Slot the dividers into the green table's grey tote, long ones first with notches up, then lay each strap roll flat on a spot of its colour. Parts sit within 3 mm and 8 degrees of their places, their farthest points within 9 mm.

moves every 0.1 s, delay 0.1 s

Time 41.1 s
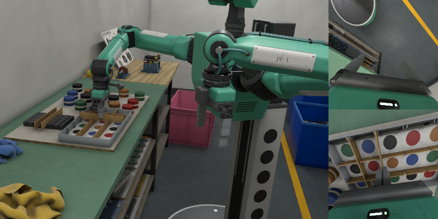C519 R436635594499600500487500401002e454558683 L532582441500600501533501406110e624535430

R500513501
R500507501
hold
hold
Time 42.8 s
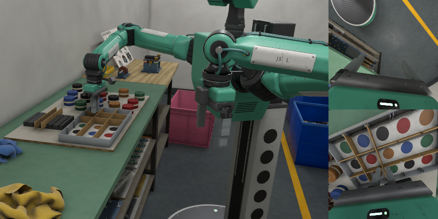C519 R427628594500600500466500406017e453554682 L531582441500600501533501406110e624535430

R481498501501518500500
R482499501501518501500
R482499501500519501500
R481499500500519500500
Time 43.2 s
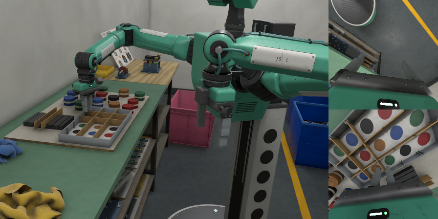C519 R419627594500600501442501419017e452555679 L531582441500600501533501406110e624535430

R481499500500519500500
R481499500500518501500e496499492
R482499501500518501500e496497491
R482499501500519500500
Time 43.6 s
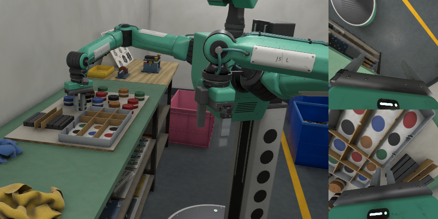C519 R410627594500600501422500438017e450554676 L531582441500600501533501406110e624535430

R481500501500519500500
R481499501500518500500
R482499501500518500500
R482499501500519501500
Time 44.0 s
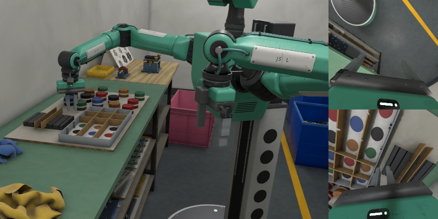C519 R402627594500600501407501462017e449555672 L531582441500600501533501406110e624535430

R482500501500519501500
R482500500500518500500
R481500500500518500500
R480500501500518501500
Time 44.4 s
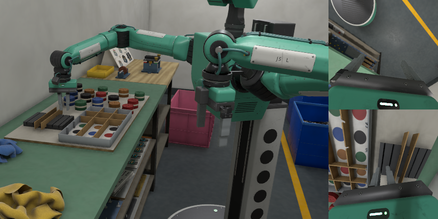C519 R394628594501600501401501489017e447555667 L531582441500600501533501406110e624535430

R478500501500517501500
R477502501500515500500
R482504500500509500500
R489506501
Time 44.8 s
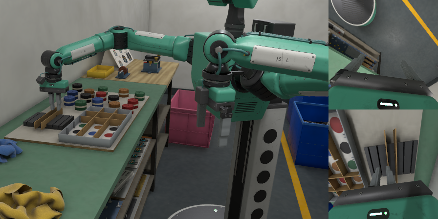C519 R384628593501600502401501513017e445557661 L531582441500600501533501406110e624535430

R496503501
hold
hold
R500499501
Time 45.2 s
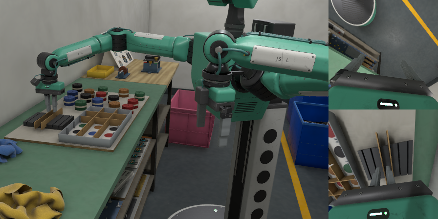C519 R382630593501600502401500513017e444558661 L532582442500600501533501406110e624535430

hold
hold
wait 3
R502503500
R502508500499500501500
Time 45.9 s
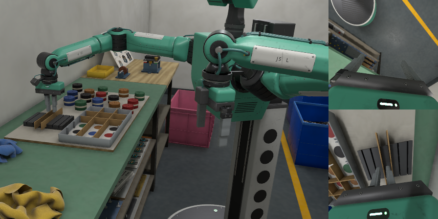C519 R382630593500600502401500513017e444558660 L531582441500600501533501406110e624535430

R502513501e498504497
R501514501
R501511500
R501508501
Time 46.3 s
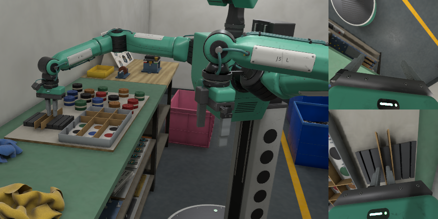C519 R383636593500600501401500513017e444560660 L531582441500600501533501406110e624535430

R501504501
R501502501
hold
R501499501500500500483
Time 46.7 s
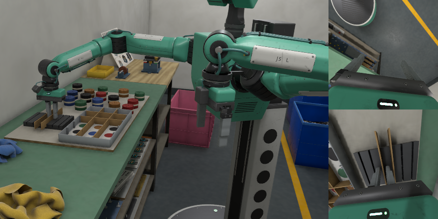C519 R383638593500600501401500513017e444560660 L531582441500600501533501406110e624535430

hold
hold
hold
hold
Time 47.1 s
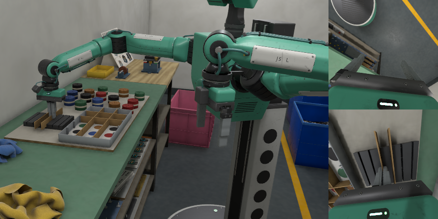C519 R383637593500600501401500513002e444560660 L531582441500600501533501406110e624535430

hold
R501492501
R502483500
R506471499499499500500
R512466498500496500500
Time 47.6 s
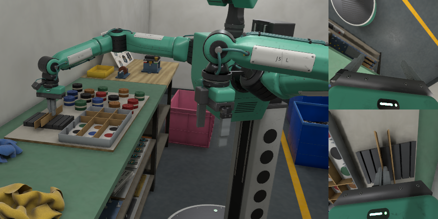C519 R384631593500600500401500513002e445557662 L531582441500600501533501406110e624535430

R517472496500490500500
R522485494500484500500
R522493494500481499500
R521496495500481499500
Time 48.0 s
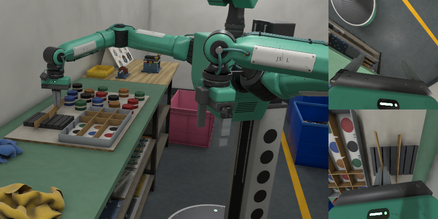C519 R392623591499600501400500492002e446554665 L532582441500600501533501406110e624535430

R520498494500481500500
R520499494500481500500
R520499495500481500500e501496502
R520499495500481499500
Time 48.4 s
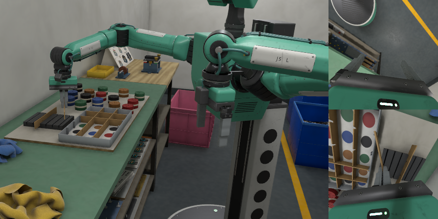C519 R400623588499600501406500465002e447553667 L531582441500600501533501406110e624535430

R520499495500481499500
R520500495499481500500
R520500495499481500500
R520499495500481500500
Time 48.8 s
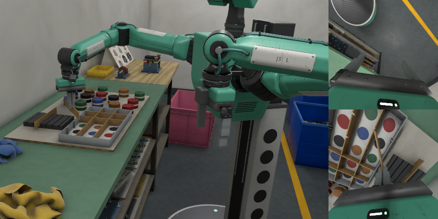C519 R408623585500600500420500440002e448552669 L531582441500600501533501406110e624535430

R520499495500481500500
R520499495500481500500
R520500495500481499500
R520500495500481499500
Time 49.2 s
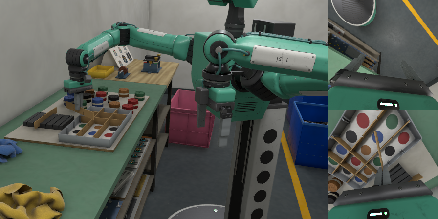C519 R417623583500600500440500420002e448553670 L532582441500600501533501406110e624535430

R520500494500481500500
R519499495500481500500e500496499
R520500495500481500500
R520502495500482500500
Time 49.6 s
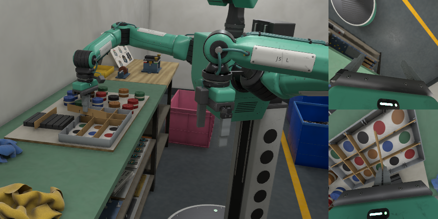C519 R425623581500600501465501406002e448552670 L531582441500600501533501406110e624535430

R522506494500483499500
R522510494499485499500
R516512496499491500500
R508511498500496500500
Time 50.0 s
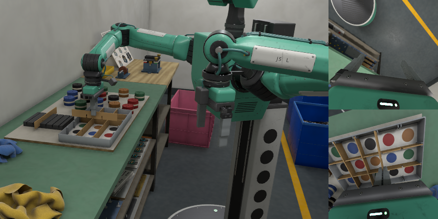C519 R433627578500600500485500401002e447554669 L531582441500600501533501406110e624535430

R503506500
hold
hold
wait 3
R500501501500500501500
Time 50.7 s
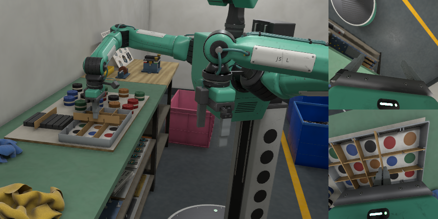C519 R434629578501600501487501401002e447555668 L531582441500600501533501406110e624535430

R500503501500500502500
R501504501
R501504501
R501505501
